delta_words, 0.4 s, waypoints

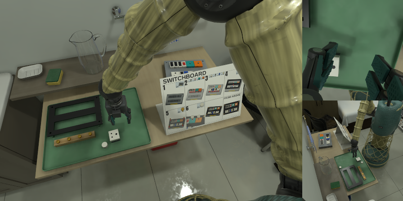R -142 696 377, 0 100 0, 99 0 11, 60. Base. Camera 800, 0 82 57, 100 0 0

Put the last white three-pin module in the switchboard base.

R left 35 down 15 near 52 ccw 11 B500500500
